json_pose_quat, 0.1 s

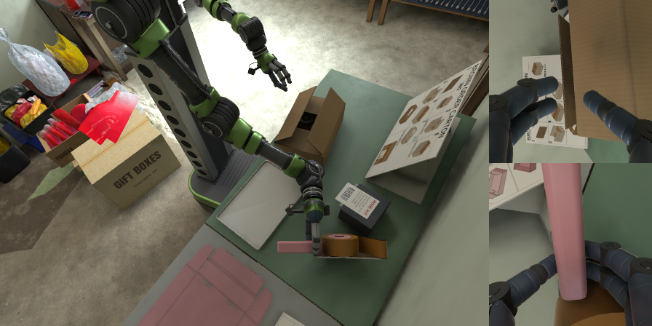R 636 -424 84, 33 -80 -50, -27 43 -87, 15, tips 0 -16 144, 12 17 146, -12 17 146. L 339 76 203, 83 -47 -30, -26 15 -95, 24, tips 0 21 145, 12 -20 147, -12 -20 147. Base. Camera 698 -684 1007, -36 41 -84, 88 44 -16
{"right": {"position": [0.636, -0.424, 0.084], "rotation": [0.076, -0.203, 0.841, -0.496], "gripper": 0.015, "thumb": [0.000, -0.016, 0.144], "index": [0.012, 0.017, 0.146], "middle": [-0.012, 0.017, 0.146]}, "left": {"position": [0.339, 0.076, 0.203], "rotation": [0.299, -0.405, 0.697, -0.511], "gripper": 0.024, "thumb": [0.000, 0.021, 0.145], "index": [0.012, -0.020, 0.147], "middle": [-0.012, -0.020, 0.147]}, "base": [0.000, 0.000, 0.000]}

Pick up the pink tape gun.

{"right": {"position": [0.635, -0.423, 0.107], "rotation": [0.137, -0.249, 0.763, -0.580], "gripper": 0.000, "thumb": [0.000, 0.013, 0.129], "index": [0.012, -0.008, 0.134], "middle": [-0.012, -0.010, 0.134]}, "left": {"rotation": [0.300, -0.404, 0.697, -0.510]}}
